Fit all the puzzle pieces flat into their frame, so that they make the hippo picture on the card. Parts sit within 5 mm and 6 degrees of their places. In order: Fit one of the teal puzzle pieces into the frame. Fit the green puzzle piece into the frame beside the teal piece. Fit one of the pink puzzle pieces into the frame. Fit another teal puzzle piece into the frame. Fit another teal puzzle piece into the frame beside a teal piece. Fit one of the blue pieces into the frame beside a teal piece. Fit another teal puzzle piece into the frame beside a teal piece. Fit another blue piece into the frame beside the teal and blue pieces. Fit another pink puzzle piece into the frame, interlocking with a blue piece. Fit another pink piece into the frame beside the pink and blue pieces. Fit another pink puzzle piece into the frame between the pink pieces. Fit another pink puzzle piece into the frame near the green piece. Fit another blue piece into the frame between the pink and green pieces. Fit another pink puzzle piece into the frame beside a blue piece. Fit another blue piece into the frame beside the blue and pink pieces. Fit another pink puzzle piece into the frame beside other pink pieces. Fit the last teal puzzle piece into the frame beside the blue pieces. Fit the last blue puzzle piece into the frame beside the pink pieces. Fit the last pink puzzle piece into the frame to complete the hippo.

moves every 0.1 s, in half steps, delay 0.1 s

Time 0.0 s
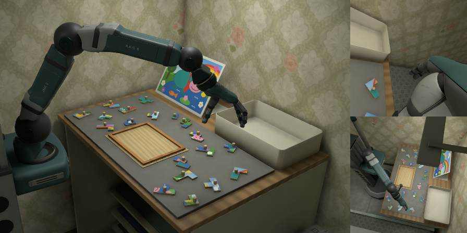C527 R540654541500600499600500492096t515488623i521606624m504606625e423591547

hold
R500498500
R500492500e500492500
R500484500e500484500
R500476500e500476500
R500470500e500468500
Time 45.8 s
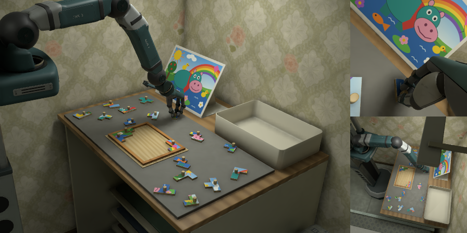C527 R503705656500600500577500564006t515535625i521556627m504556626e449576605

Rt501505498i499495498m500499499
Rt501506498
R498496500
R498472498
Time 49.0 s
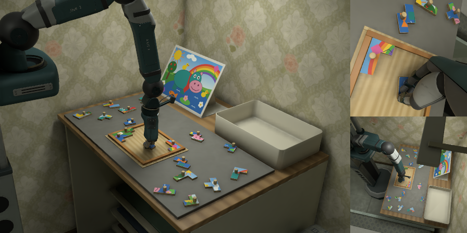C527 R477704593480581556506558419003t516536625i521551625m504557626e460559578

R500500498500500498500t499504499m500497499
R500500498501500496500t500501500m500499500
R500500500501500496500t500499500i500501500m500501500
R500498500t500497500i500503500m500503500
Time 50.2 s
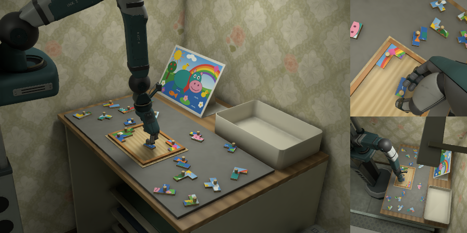C527 R477696592481581555552556436027t515525625i521567626m504568625e458551576

R494498507492428449500
R494498507486428452500
R494498509479426457500
R494500511471426461500
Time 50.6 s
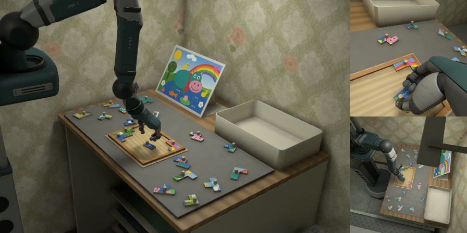C527 R477696593486591539594525475026t515526625i521567626m504568625e459553577

R496502511466428466500
R494506511465432472500
R494514509472446480500
R496522507478462487500
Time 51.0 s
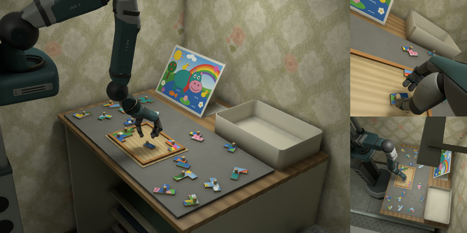C527 R476697594496599510597502524026t515526625i521567626m504568625e458556580

R499516506489480494500
hold
hold
hold
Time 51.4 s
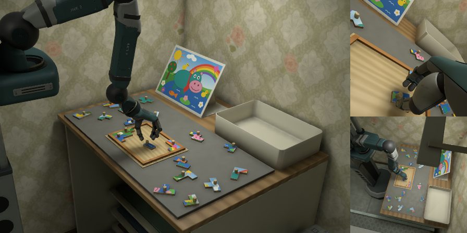C527 R476700594500600502593500536026t515526625i521567626m504568625e459559582

R500506500496494499500t500506500i500494500m500495500
R502512500492488498500
R502516502494490499500t500506500i500494500m500495500
R500518502t500506500i500494500m500495500
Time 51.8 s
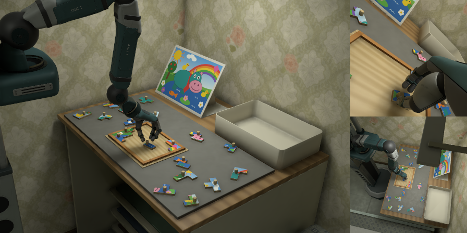C527 R476702594500600498591500542016t515532625i521561626m504563625e459561583

R500514500t500505500i500494500m500495500
R500508498t500505500i500494500m500495500
R500504498500500500500t500506500i500493500m500495500
R500502500t500501499i500499499m500495500
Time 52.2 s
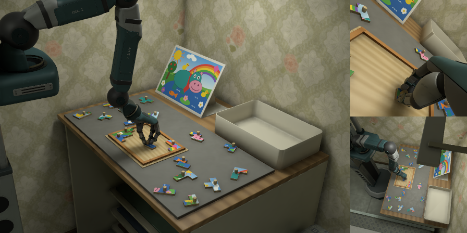C527 R476704594501600498591500542007t515535625i521557626m504558625e460563583

Rt500500499m500495500
Rt501506498i500493498m500499499
R500498500t501509498
R498480498i500493499
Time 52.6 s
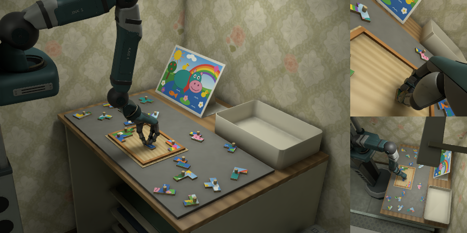C527 R476704594501600498591500542004t515536625i521554626m504556625e460563583

R496462491500502500500m500499499
R483456466502510500500m500497499
R470464440504520501500
R467490434506524501500t500505499i500499500
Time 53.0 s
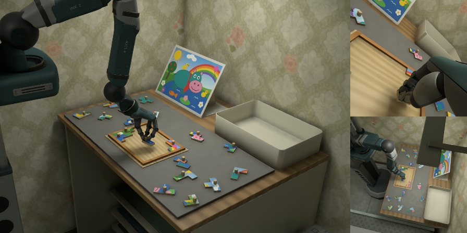C527 R473696589500600499593500537001t516539624i521551626m504558626e459557581

R470514440505522503500
R481526463502514502500i499498499
R495528485t499504499
R501518496
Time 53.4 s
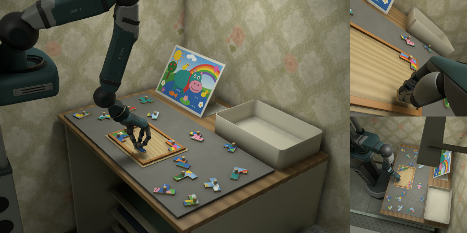C527 R468699579499600502597500525001t515539625i521551626m504558626e462560574

hold
hold
R500500498507510497500
R498502498513516495500
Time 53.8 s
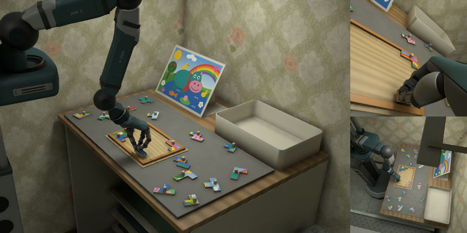C527 R468701579499600503597500524001t515538625i521551626m504558626e463563573

R498506498509512496500
R500510498
R500512500
R500510500500500500500
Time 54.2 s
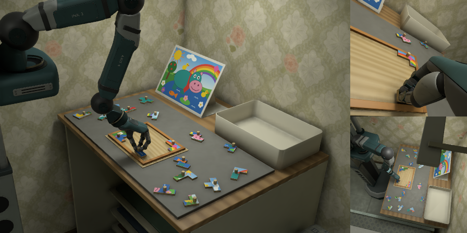C527 R468703579502600508599497517001t515538625i521551626m504558626e465567573

R500508502
R498508502
hold
R496500499
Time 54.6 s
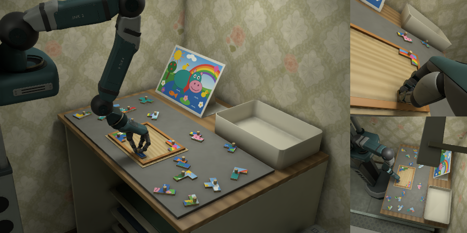C527 R468704579502600509599497517001t515538625i521551625m504558626e465569573

R496502499
hold
R500502500
hold
Rt500506498m500496498
hold
Rt500504499i500499500m500497499
R500502500500500498500t500501500m500499500
R498502500501500496500t500499500i500501500m500501500
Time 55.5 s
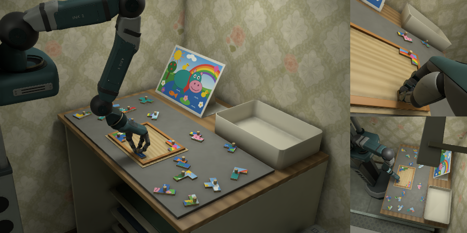C527 R468704579502600508599496517001t515538625i521551626m504558626e465569573

Rt500497500i500504500m500503500
R500500500t500495500i500506500m500505500
R500496500t500487499i500518499m501511499
R502490500t500490499i500515499
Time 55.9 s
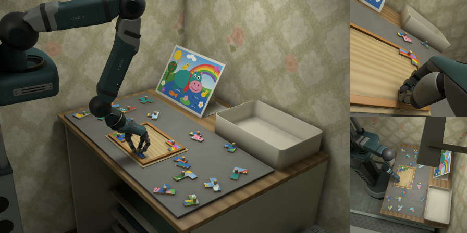C527 R467704579504600509598495517007t515536625i521554625m503561626e465570573

R513476497i500510500m500504500
R528466492498502500500t500498500
R561474484496506501500m500498500
R591488476495508503500
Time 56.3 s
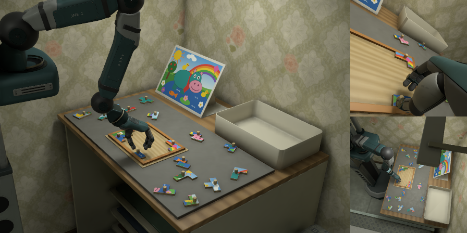C527 R472699578504600508599495516027t515526624i521568625m504568626e464562570

R608496474493506505500
R611498470493504505500
R607498469493504503500
R598502472494504501500
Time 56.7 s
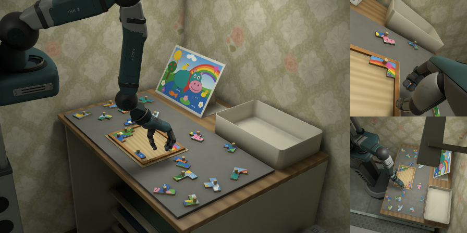C527 R492698573501600504599498512027t515526624i521568625m504568625e464558564

R576510477496502501500
R550516484
R526510491498500500500
hold
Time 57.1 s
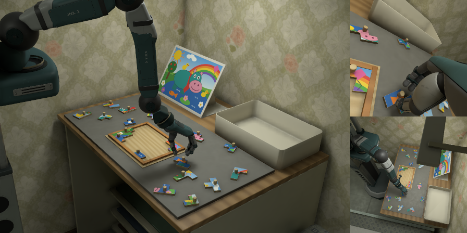C527 R509700568500600500600500510027t515526624i521568625m504568625e465561560

R500500498
hold
Rt500505500i500495500m500495500
R500504498
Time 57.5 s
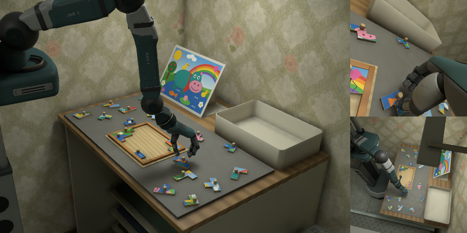C527 R510701568500600500599500510027t515526624i521568625m504568625e466562559

R502510498t500505500i500495500m500495500
R502516500t500504500i500495500m500495500
R500520500t500504500i500495500m500495500
R500516500t500504500i500495500m500495500
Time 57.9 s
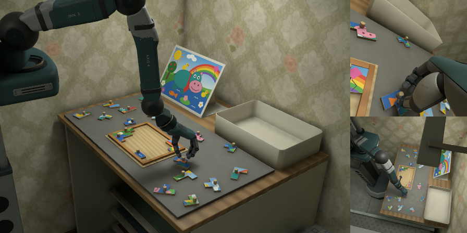C527 R511703567500600500599500510016t515531624i521562626m504562625e466564559

R500508500t500504500i500494500m500495500
R498504500t500504500i500494500m500495500
Rt500499500i500499500m500495500
Rt500501500i500498499m500497500
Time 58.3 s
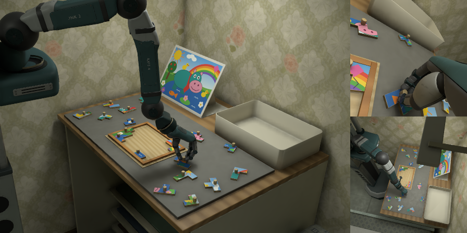C527 R511705567500600500599500510007t515535625i521557626m504556625e467566559

Rt501506498i500495498m500500499
R500496500
R500472500
R497446503496494499500i499495499
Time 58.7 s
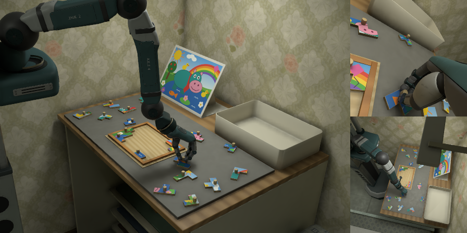C527 R510705567500600500599500510005t515535624i521556626m504554625e467566559

R481434521482470500500m500499500
R462442537467444501500t501504499
R454466545458428503500
R451490547456422507500
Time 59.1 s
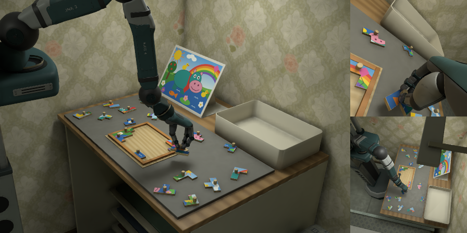C527 R506693571502599487595503532004t515536624i521556626m504554625e462553562

R452500545459422512500
R452502545460422514500
R452502545461422518500t501505499i500494498
R454502543464422523500
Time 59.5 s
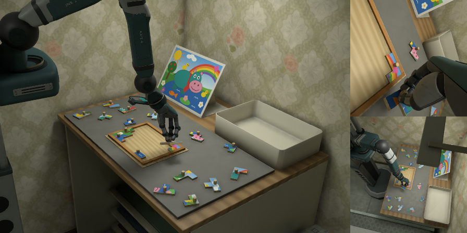C527 R496691579512591459560526575004t515535624i521556626m504554625e458548572

R456502542466422527500t502506499
R457502540469422532500
R455502538472424537500
R456502536473424539500
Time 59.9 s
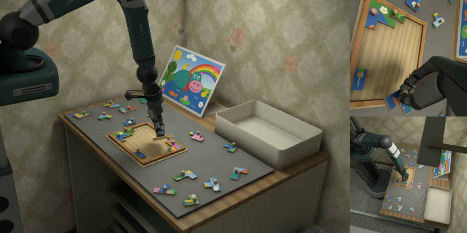C527 R487691587524582447502554584004t515535625i522555626m504554625e454548581

R458500534477424540500
R460502533481424543500
R463516529485426542500
R466530526490434539500
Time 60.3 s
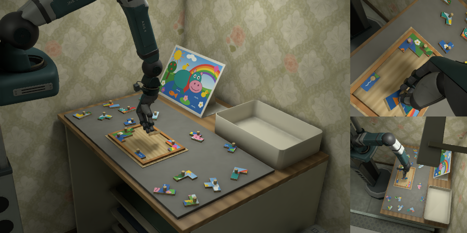C527 R477691595530581449441558557004t515536625i522556626m504554625e452551590

R478540516495458525500
R491542504498484512500
R501530494
R507516487500504500500
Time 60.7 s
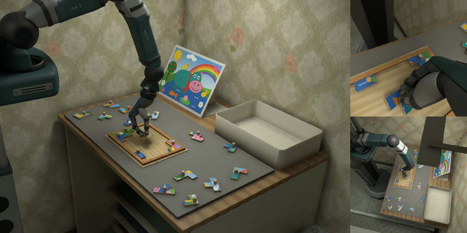C527 R472700599530584455416545530004t515536625i522556626m504554625e453564596

R509512488
R508512490500504498500
R506508491
R504506493500504500500t501506498i499497499
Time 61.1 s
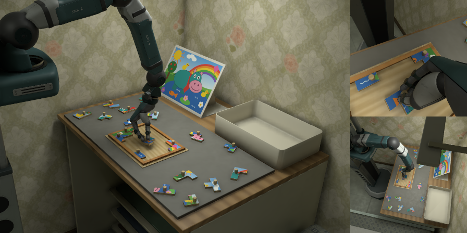C527 R474703596529584455417546532005t515534625i521555626m504553624e455565595

R501504496m500501501
R500502500
Rt501508498i500496499
hold
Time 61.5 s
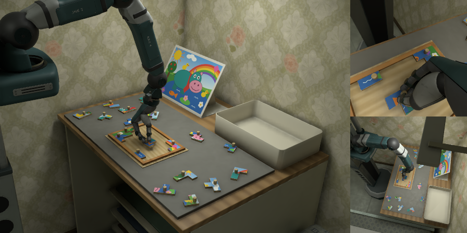C527 R474703595528584454417546533005t516534625i521555626m504553624e455566594

Rt501506499i500497499m500501501
R498502502500500498500t500502499i500499499m500500501
R498502502503500497500t500499500i499501500m500501500
Rt500497500i499504500m500504500
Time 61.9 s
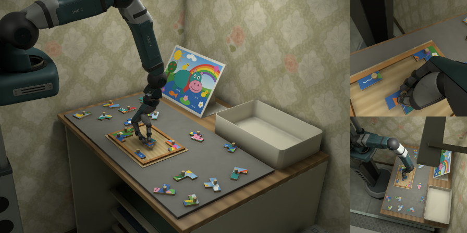C527 R474703595529584455418546533006t516533625i521555626m504553624e455565594

R500500502t500495500i500506500m500506500
R500496502t500490499i500516500m500512500
R500490502500502498500t500494499i500511499m500512501
R498474502502512492500t500497499i500507499
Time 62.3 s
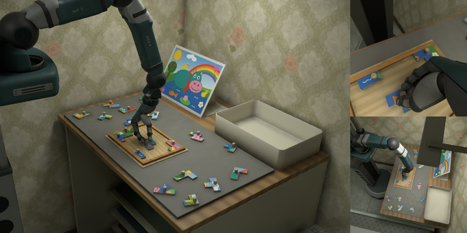C527 R474703595530584455418547534017t515528625i521562626m504559624e455565594

R500462500502526482500t500501500i500500499m500504501
R500470500509548467500i500499500
R500484500515566456500
R502494500524574456500
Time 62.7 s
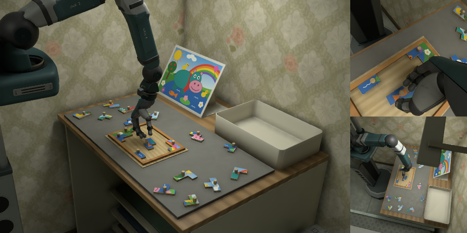C527 R474697595532581451435556551027t515525625i521568625m504567625e452556592

R502498498530574457500
R503498497535574462500
R503498497538576467500
R503498497543578472500
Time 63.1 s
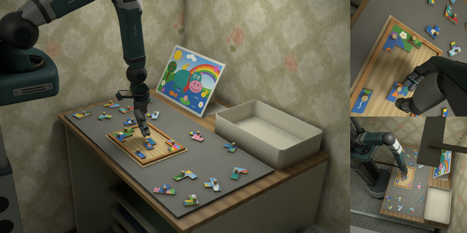C527 R475696595529582450493554584027t515526625i521568625m504568625e451550589

R503498497545576479500
R503500495546576487500
R504500493548576494500
R506500491549576500500
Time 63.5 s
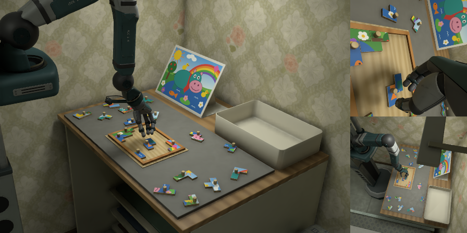C527 R475696595517592466551522583027t515526625i521568625m504567625e454552586

R506506491546572506500
R506516493537556508500
R503522495525540507500
R501516496513520505500
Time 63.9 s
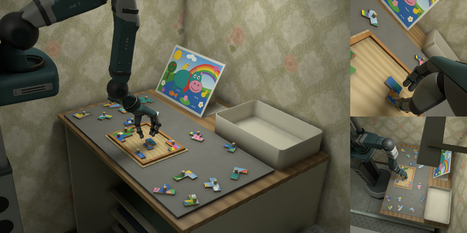C527 R476697594503600493587501550027t515526625i521568625m504567625e457556583

R500506498504506501500
hold
hold
R500506498t500506500i500496500m500495500
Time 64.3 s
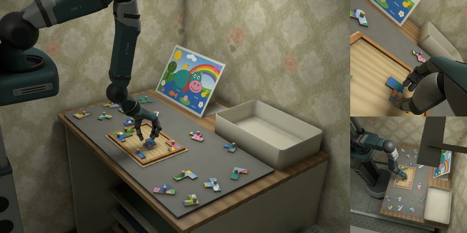C527 R476700594501600499591500541027t515526625i521568625m504567625e459559583

R500512500
R500516500t500506500i500496500m500495500
R500518500t500505500i500496500m500495500
R500514500t499505500i500496500m500495500
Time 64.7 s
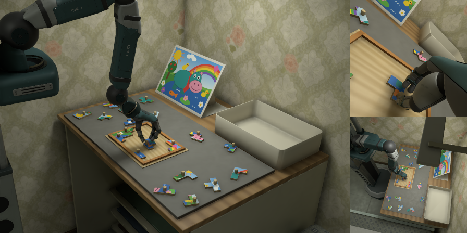C527 R476702594501600498591500542017t516531625i521564625m504563625e459561583

R500510500t499505500i500496500m500495500
Rt500506500i500496500m500495500
Rt500506500i500496500m500495500
Rt500501499i501500500m500495500
